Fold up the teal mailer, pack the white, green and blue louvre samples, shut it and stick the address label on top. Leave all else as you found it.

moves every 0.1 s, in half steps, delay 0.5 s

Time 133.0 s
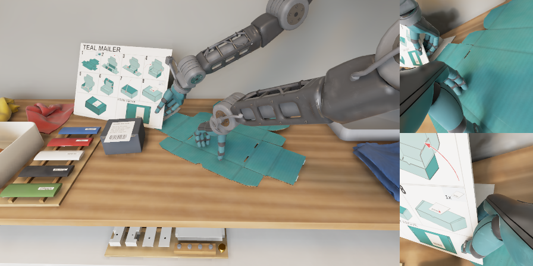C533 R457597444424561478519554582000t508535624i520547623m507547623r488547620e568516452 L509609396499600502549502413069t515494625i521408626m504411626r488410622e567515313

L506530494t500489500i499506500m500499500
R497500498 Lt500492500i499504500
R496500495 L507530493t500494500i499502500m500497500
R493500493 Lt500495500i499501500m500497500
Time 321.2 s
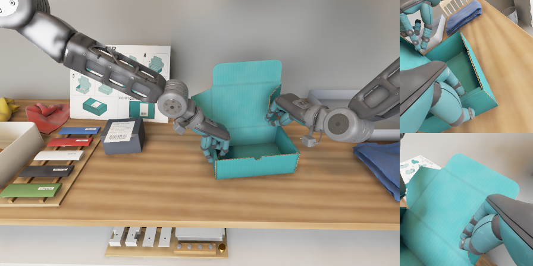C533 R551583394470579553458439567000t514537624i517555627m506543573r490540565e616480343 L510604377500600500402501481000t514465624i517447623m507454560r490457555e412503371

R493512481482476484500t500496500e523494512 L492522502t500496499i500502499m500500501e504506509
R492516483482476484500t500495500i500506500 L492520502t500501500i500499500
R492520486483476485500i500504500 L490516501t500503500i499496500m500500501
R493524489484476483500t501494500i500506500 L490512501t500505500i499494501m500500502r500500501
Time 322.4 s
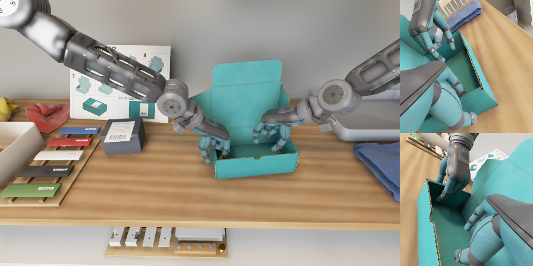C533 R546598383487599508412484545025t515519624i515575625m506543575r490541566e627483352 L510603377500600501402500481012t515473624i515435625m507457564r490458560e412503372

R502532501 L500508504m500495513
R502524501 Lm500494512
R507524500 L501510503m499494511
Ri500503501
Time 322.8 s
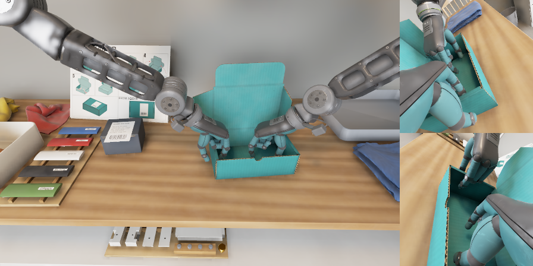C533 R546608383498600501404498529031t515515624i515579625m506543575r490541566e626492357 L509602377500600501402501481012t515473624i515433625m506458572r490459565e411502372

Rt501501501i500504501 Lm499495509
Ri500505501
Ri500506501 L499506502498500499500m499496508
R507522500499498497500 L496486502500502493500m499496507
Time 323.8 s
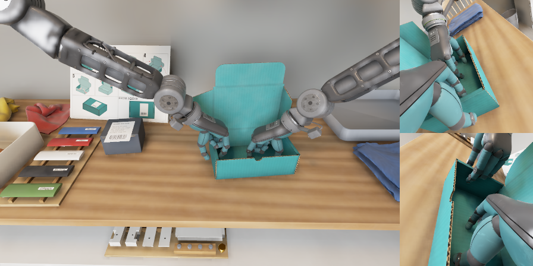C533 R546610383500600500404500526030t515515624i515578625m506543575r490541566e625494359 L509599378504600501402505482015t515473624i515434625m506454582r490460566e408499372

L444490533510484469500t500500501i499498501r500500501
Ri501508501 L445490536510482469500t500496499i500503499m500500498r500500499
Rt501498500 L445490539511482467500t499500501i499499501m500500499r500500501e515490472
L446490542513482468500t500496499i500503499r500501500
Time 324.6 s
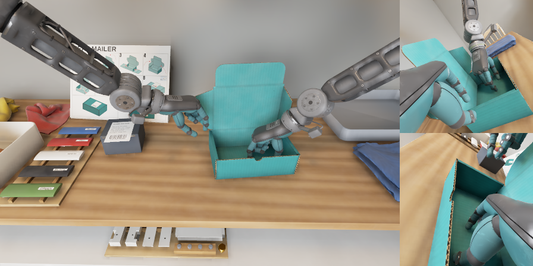C533 R546610383500600499404500526030t515516625i515578626m506543575r490541566e625494359 L496584388545588516416548473007t516469624i516438625m506456574r490460565e405482353

Rt501497501 L513500555t501494498i501506498m500500498r500500499
Ri500510501 L534500533t500496500i501505500m500500501r500501500
Ri500511500 L548500513i500502501
Rt500497500 L544500485500492500500i499500501r500500501
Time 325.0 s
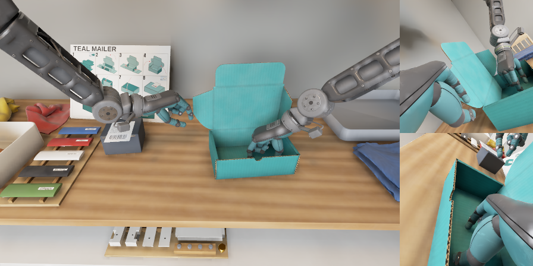C533 R546610383500600500404500526030t515515624i515578625m506543575r490541566e625494359 L488582399559576527431565469004t515467624i516439625m506456574r490460566e407485354

Rt500496500i500511500 L531498465500484500500t499497500i500504500
Ri500511501 L518500448500478500500t500496500
L511500448502472501500t500496500i501505500
Rt500496500 L516500448502466501500t500496500
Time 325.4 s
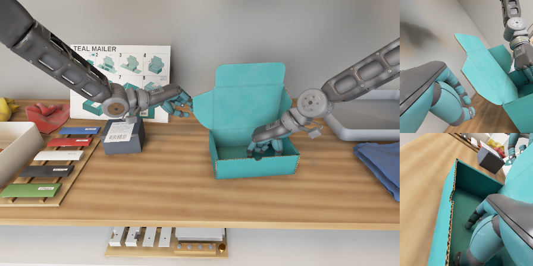C533 R546610383500600500404500526030t515515625i515577625m506543575r490541566e625494359 L492582409561574528433567468000t516462623i516444625m506456573r490460565e409490356

Rt500496500i499513501 L526500450500462500500t501494498i501506498m500500499r500500499
L538500458500462500500t502486495i502515494m500500497r500500497
L548498469499462502500t503479491i504521490
Ri500514500 L554498482499462502500t503480492i504520491m500500497r500500497
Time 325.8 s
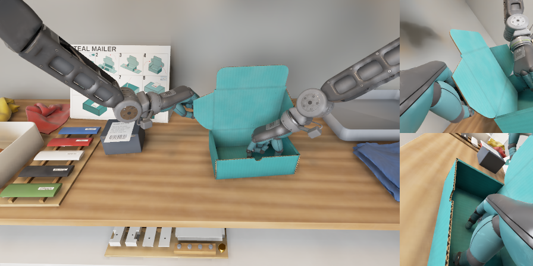C533 R546610383500600500404500527031t515515625i515578625m506543575r490541566e625494359 L499582402557574535437567461000t514461624i516446626m506456575r490460566e418488345

Ri500515500 L555498492500462500500m500500497r500500497
L551500508502462501500m500500497r500500497
L548500521500462500500m500500497r500500497e587506493
Ri500515499 L543500534500462500500m500500497r500499497e572512502
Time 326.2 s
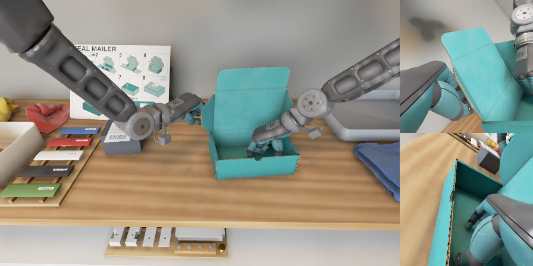C533 R546610383499600500404499527031t515514624i515577626m506543575r490541566e625494359 L504582394546574549450567446000t514458624i517449625m506456573r490460564e436484332

L535500543502464501500t502487495i502512495m500500497e566516508
Ri500515500 L525500544502468501500t502497498i501502499m500500497r500499497e555516510
Rt500495500 L515500537500474500500t501498499m500500497r500499498e535514512
Rt500494501 L506500506500490500500i501501499m500499499r500499500e497510508
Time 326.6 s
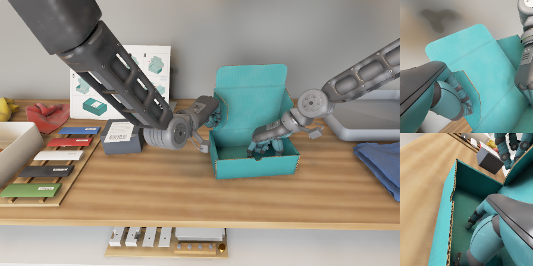C533 R546610383499600500404499527031t515515624i515578626m506543575r490541566e625494359 L514581394530574560466567434000t514458624i517450625m506456569r490460561e457483327

L499498476500506500500m500500501r500500502e464506501
L496488453497510501500t501498499i500499500m500500503r500501503e450492493
L502472452493502500500t500503499i499496501m500500506r500501505e459478486
Ri501514500 L510454469487488502500t500506500i499493501m500500506r500502507e477466481
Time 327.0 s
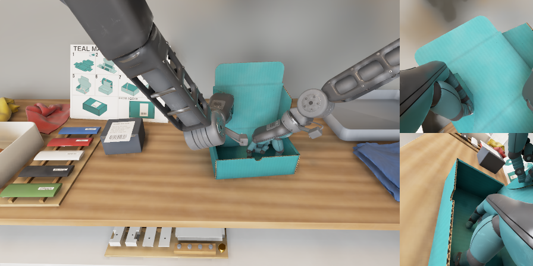C533 R546610382500600500404500526031t515516624i515579625m506543575r490541566e625494359 L520581401515574565484567428000t514460624i517450625m506456565r490458557e468486329

L512440489485476502500t500507500i499491501m500500506r500501506e479470485
L514432500483470501500m500501504e473480490
L513430501482470503500t501504500i499495500m500500502e470488495
L513422506477474502500i499497500m500500501e471492498
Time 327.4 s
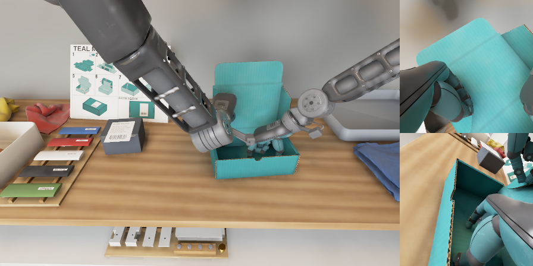C533 R546610382500600500404500527032t515514625i515579625m506543575r490541566e625494359 L521580396515575564483566427000t514460624i517448625m506456567r490459559e460485328

Ri500514500 L511414512474478500500t501503501i499496500e471490498
L509406520471486501500t500502501e469492500
Rt499496500 L506404528469492500500t500503501i499497500e471492501
L503414540472496499500t500502500e486496500
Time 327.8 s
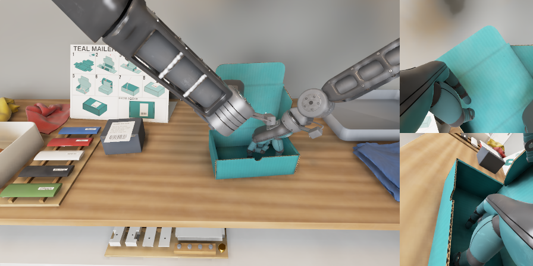C533 R546610383500600500404500527032t515514625i515579625m506543575r490541566e625494359 L524567393505582557496557418004t514467624i516439626m506457574r490460566e455480325

L502432550477500500500e503500499
L496464552487500499500i500499500e505518508
L493490545496500500500e501534517
Rt499496500 L495504527e498530515
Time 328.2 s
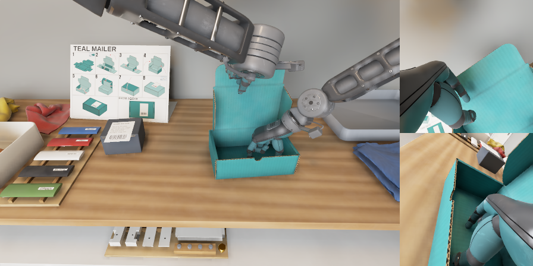C533 R546610383500600500404500527032t515514625i515579625m506543575r490541566e625494359 L526549395497592539507539408009t515470624i515436626m506456574r490460566e449478325

Le500514507
L497502501
L497500501
L497502501t500499500
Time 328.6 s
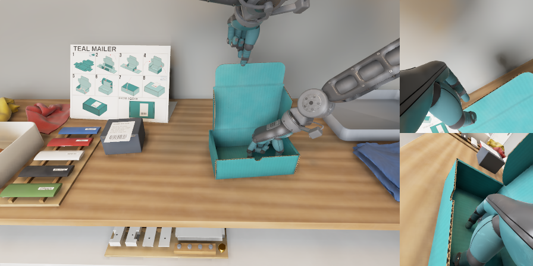C533 R546610383500600500404500527032t515514625i515579625m506543575r490541566e625494359 L527537404498597526509526404011t515472624i515435626m506456574r490460566e449481327

L498514503e494518513
L497530505i500501500e489538526
L496536507t500499500e484544533
L497534501e483540532
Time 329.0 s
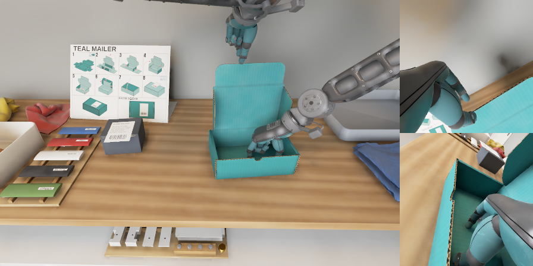C533 R546610383499600500404500527032t515514624i515579625m506543575r490541566e625494359 L527538407498597526509526404011t515472624i515434626m506456574r490460566e449483328

L498520499e489526521
Rt499497500 L497508501
hold
Lt500496500i500505500
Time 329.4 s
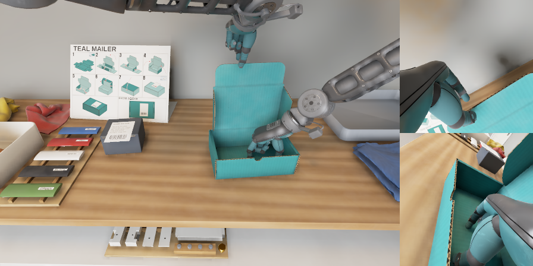C533 R546610382499600500404500527032t515514624i515579625m506543575r490541566e625494359 L527543407498596526509526404010t515471624i515435626m506456574r490460566e447489332

hold
Lt500496500i501505500
Lt500496500i501505500
Lt500496500i501505500
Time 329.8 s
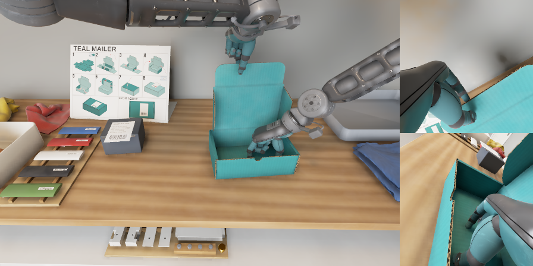C533 R546610382499600500404499527032t515514624i515579625m506543575r490541566e625494359 L527545407498597526509526404009t515470624i515435626m506456574r490460566e445492335

Lt499496500i500505500
Lt499496500i500506499
Lt500495500
Lt500499500
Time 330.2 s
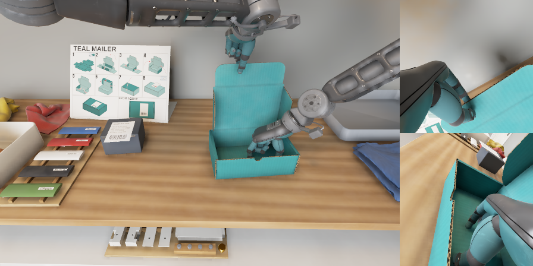C533 R546610382499600500404499527032t515514624i515579625m506543575r490541566e625494359 L527545407498597526509526404002t515466624i516441626m506456574r490460566e445492335

Lt501493497i502508497m500500499r500500499
Lt502485494i503516494m500500497r500500497
Lt502480492i504520491
Lm500500497r500500497
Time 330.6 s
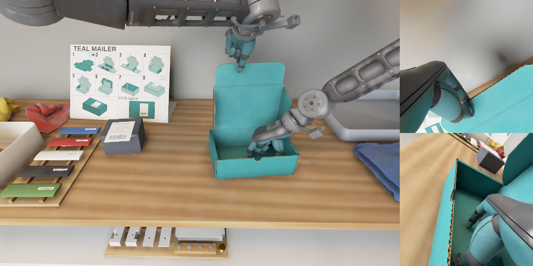C533 R546610382499600500404499527032t515514624i515579625m506543575r490541566e625494359 L527545407498597526509526404000t515462625i516446626m506456574r490460566e445492335

Rt499498501 Li503519491m500500497r500500497
Lm500500497
Lm500500497r500500497
hold
L496498502m500500497r500499497
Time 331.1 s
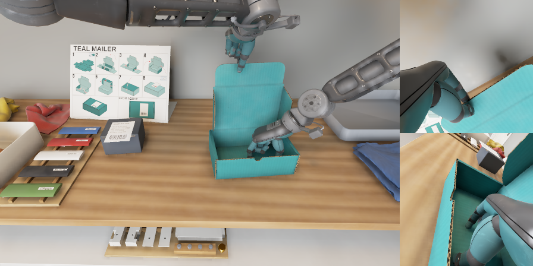C533 R546610382499600500404499527032t515514624i515579625m506543575r490541566e625494359 L527545407498597526509526404000t515461624i517448625m506456571r490460562e445492335

hold
Lt502480492m500500497r500499498
Rt499497500
Ri501513500 L498500492504500500500m500499498r500499499
L500502474511500502500e481514516
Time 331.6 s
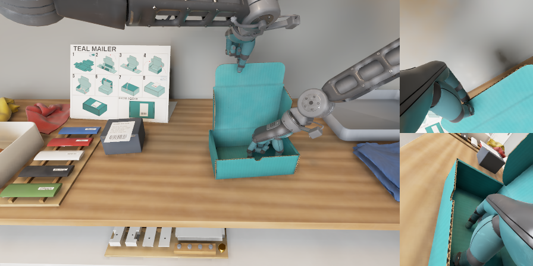C533 R546610382500600500404500527032t515515625i515580625m506543575r490541566e625494359 L527545407498597526509526404000t515461624i518448625m506456567r490460559e445492335

L499508460518500502500e475522525
L499516460527500502500e484520523
Rt498497500 L499524460532500506500e495518516
L499530464535500505500t502483493r500499499
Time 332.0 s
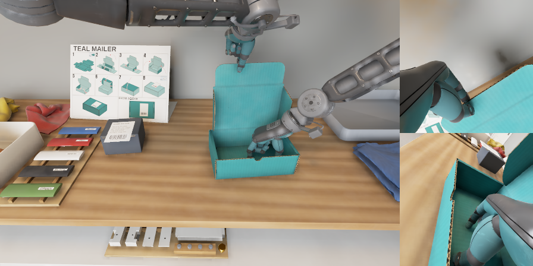C533 R546610382500600500404500527032t515514625i515580625m506543575r490541566e625494359 L527545407498596527509527404000t515461624i518448625m506456564r490458557e445492335

L498538468537500504500
L496544472537500504500
L497550479535500505500
L496552488532502506500e532526517
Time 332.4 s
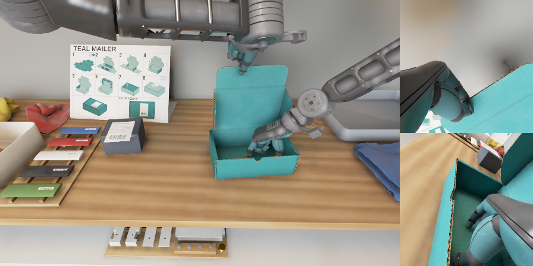C533 R546610383500600500404500527032t515514625i515580625m506543575r490541566e625494359 L527546399496590544508544411000t516458623i517446626m506455563r490458556e442496339

Rt498497500 L494550494527502505500t501495498i501515495
Ri500512500 L493544496517500503500t500501500i500502499
L494542499508500503500t500504501i501501500
L493536503t500507501i501501499
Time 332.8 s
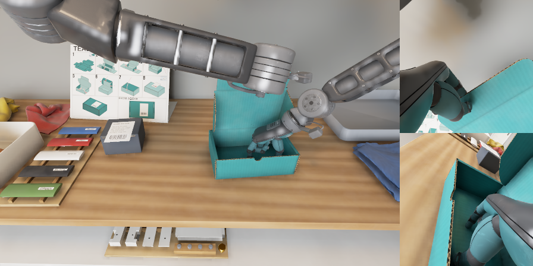C533 R546610382500600500404500527032t515514624i515580625m506543575r490541566e625494359 L528551393495575566508567426000t515452621i517442627m506455563r490457555e446501342

L493530503t500503501i501507499
Rt499497500i501512500 L494528501496498502500t500503500i500507498
L494528501t500510502i500504497m500501503r500501503
L493530503t499512502i499506496m500500506r500503506
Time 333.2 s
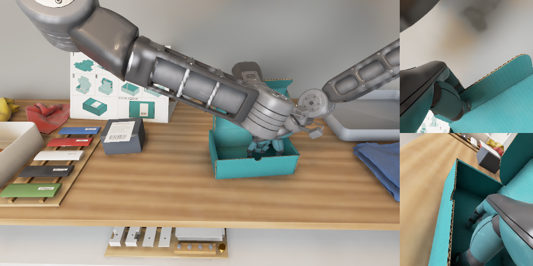C533 R546610382500600500404500527032t515515624i515580625m506543575r490541566e625494359 L528557391494563578506578437000t516452621i516433628m506455562r490457555e451504345

L494532506494500501500t499514502i499505495m500500506r500503507
R502522501 L492534509493500500500t499510501i499508496m500500506r500501506
L492536514488500500500t500508501i500508497m500501505r500500504
Ri501511500 L491542522483498501500t501505501i501511498m500501504r500500503
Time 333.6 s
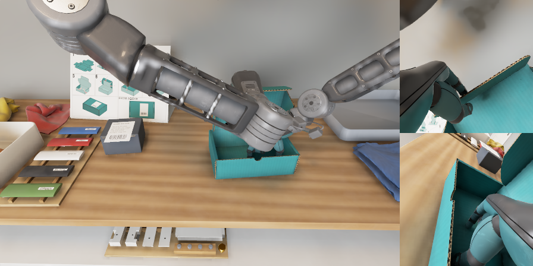C533 R546610382500600500404500527032t515514624i515580625m506543575r490541566e625494359 L528561391494562578506578438001t516458622i516428628m506455564r490457556e453506346

L488542530478498501500i501515498
L492530540481500500500t500502500i501509499
L493518531487500499500i500506500m500500501
L495510520i500503501
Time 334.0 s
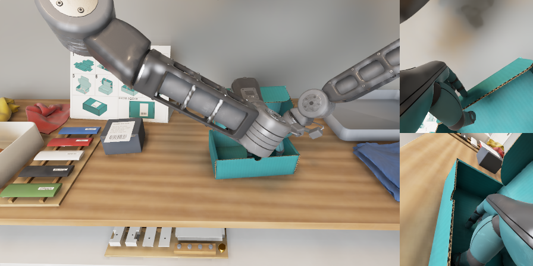C533 R546610382500600500404500527032t515515624i515580625m506543575r490541566e625494359 L528566392495565576506576436019t514473624i514422624m506456571r490460564e455506346

L496504507496500500500i500500502
Ri500510501 Li500498502
L497502501i500497501
L497504493i499496501
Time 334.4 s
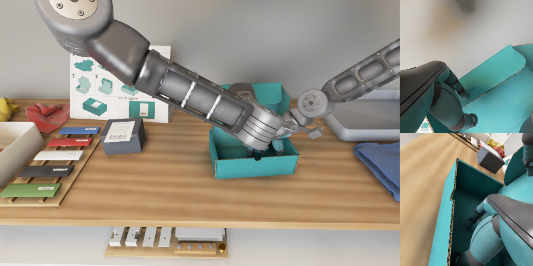C533 R546610383500600500404500527032t515514624i515580625m506543575r490541566e625494359 L527573398494573568506568427014t515476624i515436623m506457573r490460566e453507347

Ri501510501 L493510477497500501500i499496501
L488514459493500500500i499496501e499494494
L484516450489498498500e496492491
L477514446485496498500t500502500i499495500
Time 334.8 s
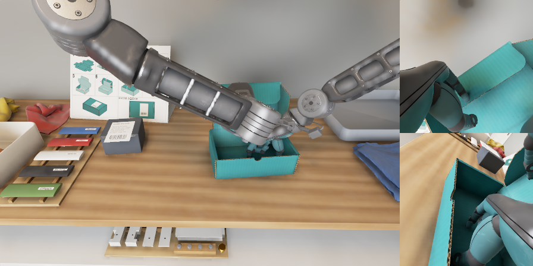C533 R546610382499600500404500527032t515514624i515580625m506543575r490541566e625494359 L527573398494574567506567426015t515476624i516435625m506457574r490460566e453507347

L466510446479494496500i500495500
R503514499499496494500 L455504451472490496500t500504500i500495499
R505496496500490496500 L448500458470488495500i500498500
R507470493499484497500t500500501 L449498461470486495500t500505500i500497500
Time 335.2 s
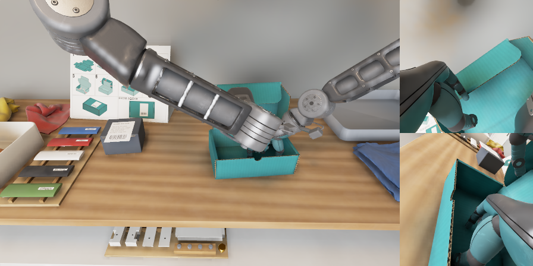C533 R546610383499600500404499527032t515514624i515579626m506543575r490541566e625494359 L525576391495577563507564423017t515476624i515432626m506457574r490460566e452506346

R505436489501478498500t501502500i500499499 L449498461470486495500
R516418486500474500500t501503500i499494499 L456500465473488495500t500504500i500497500
R525414483501476503500i499492499 L461500471477490495500e466476493
R542426481501488506500t500504500 L474500481483492497500
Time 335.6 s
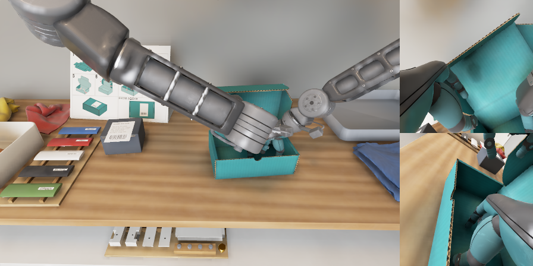C533 R547610382500600500403500524038t514512624i515586626m506543575r490541566e627494360 L517577380494588548514548414023t515479624i515426625m506457574r490460566e446499340

R567452476503508511500t500503500i500495500 L489500491
R568478478503518511500t500503500i500495500
R541494488503514507500t500503500i500494500m500500499
Rt500501500i500498500
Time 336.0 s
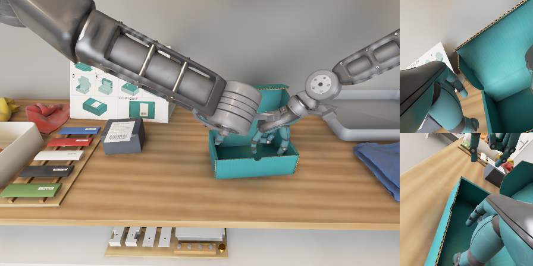C533 R549594379499600500400499507034t515514625i515583625m506543575r490541566e638485363 L507577372494596529523530407029t515484624i515423625m506457574r490460566e437492337

Rt501506499i501494499e504504509
Rt500499500i500501500
Ri500501500m500500501
Re505506510
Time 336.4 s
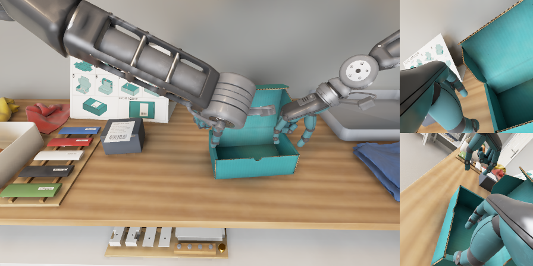C533 R561587375493600502401493514027t515518625i515576625m506543574r490541566e646473364 L506577370494597525525526407029t515484624i515423625m506457574r490460566e436491337

hold
hold
Re506504513
hold
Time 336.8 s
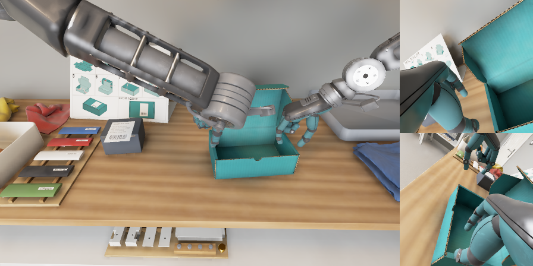C533 R560588375493600503401493514025t515519624i515575625m506543574r490541566e647474365 L506577371494596525525526407029t515484624i515423625m506457574r490460566e436491337

hold
R499500497e507506516
Re510508522
hold
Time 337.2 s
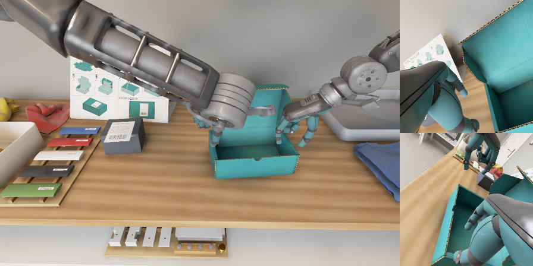C533 R560587375493600503401493515027t515518625i515576625m506543575r490541566e648474367 L506577370494596525525526407029t515484624i515423625m506457574r490460566e436491337

Re507508519
hold
Re510512530
hold
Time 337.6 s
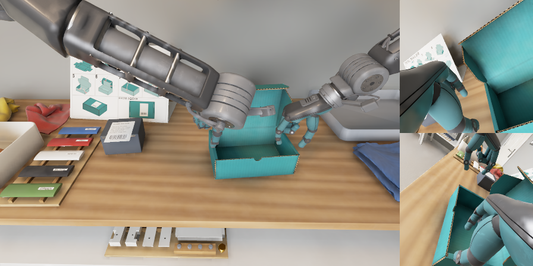C533 R560588375493600503401493514027t515518625i515576625m506543575r490541566e649476370 L506577370494596525525526407029t515484624i515423625m506457574r490460566e436491337

R499502502499498502500e511514542
Re512518550
R501502503500500500500e511518551
Re509516546
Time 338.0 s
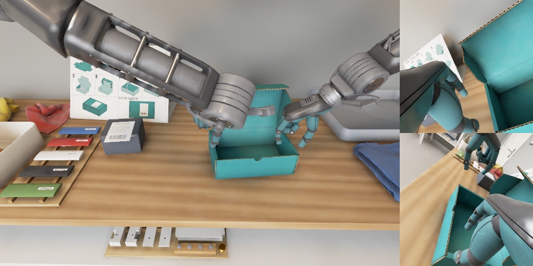C533 R560587375493600503401493515027t515518625i515576625m506543575r490541566e651477374 L506577371494596525525526407029t515484624i515423625m506457574r490460566e436491337

R508498498500502500500t500503500i500499500e509506534
R528496494501508503500t501509499i501493500m500500498r500500499e512488515
R544494485501514506500t500503500i500498500m500500499r500499500e515478514
R554494482502518508500t501509499i501492499m500500498r500500499e515478521
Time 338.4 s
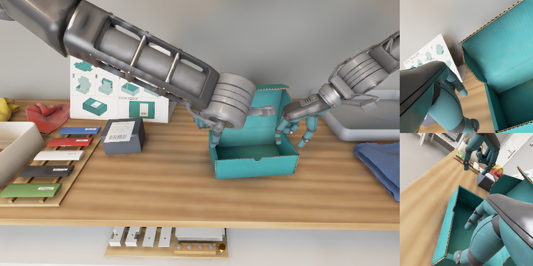C533 R560588375493600503401492514027t515518625i515576625m506543575r490541566e653480383 L506577371494596526525526407029t515484624i515423625m506457574r490460566e436491337

R563492482504522512500t499500500i500499500m500500501r500500501
R575488478503528514500t500506499i500493499m500500499r500500499
R581486472502530515500t499499500i499502500m500500501r500500501
R578488473503528514500t500506499i500495499m500500499r500500499
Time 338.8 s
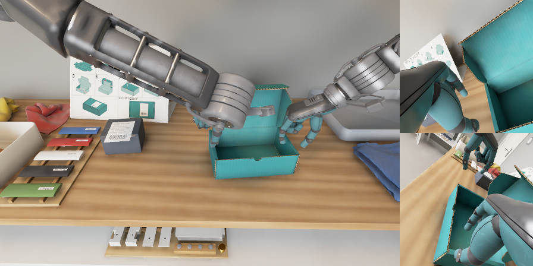C533 R565587374491600504402491520019t515523624i516571625m506543573r490540565e656479388 L506577370494596525525526407029t515484624i515423625m506457574r490460566e436491337

R565490479504524512500t500499501i500501501m500500501r500500501
R548492483504518509500t501506499i501493499m500500499r500500499
R527496491501510506500t500499501i500501501m500500501r500500501
Rt500498501i499501501
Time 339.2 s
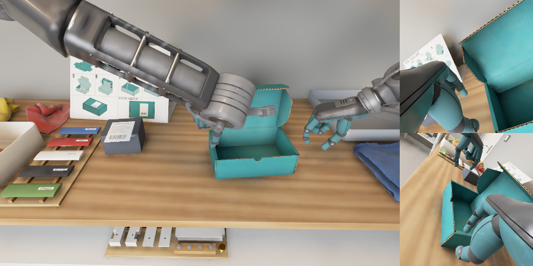C533 R580584369483598508409481537013t515527624i516567624m506543573r490540565e659474393 L506577370494596525525526407029t515484624i515423625m506457574r490460566e436491337

R502502501i499503501
Rt500498500
hold
hold
